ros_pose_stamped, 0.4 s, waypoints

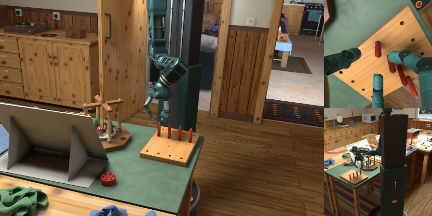R 248 254 906, 0 0 -100, -78 63 0, 47, tips 0 -38 153, 24 14 153, -25 15 153. Base. Camera 1148 1248 1502, -62 -68 -38, -75 66 5
pose: {position: {x: 0.2484, y: 0.2543, z: 0.9065}, orientation: {x: 0.430, y: -0.903, z: 0.002, w: 0.001}}
gripper: {position: 0.0469}
thumb: {thumb_x: 0.0000, thumb_y: -0.0384, thumb_z: 0.1526}
index: {index_x: 0.0240, index_y: 0.0138, index_z: 0.1529}
middle: {middle_x: -0.0252, middle_y: 0.0145, middle_z: 0.1531}
base: {forward: 0.0000, left: 0.0000, turn_left: 0.000}

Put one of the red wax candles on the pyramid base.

pose: {position: {x: 0.2475, y: 0.2539, z: 0.9014}, orientation: {x: 0.430, y: -0.903, z: 0.000, w: 0.002}}
gripper: {position: 0.0268}
thumb: {thumb_x: 0.0000, thumb_y: -0.0286, thumb_z: 0.1516}
index: {index_x: 0.0153, index_y: 0.0093, index_z: 0.1509}
middle: {middle_x: -0.0154, middle_y: 0.0090, middle_z: 0.1511}
base: {forward: 0.0003, left: 0.0000, turn_left: 0.000}
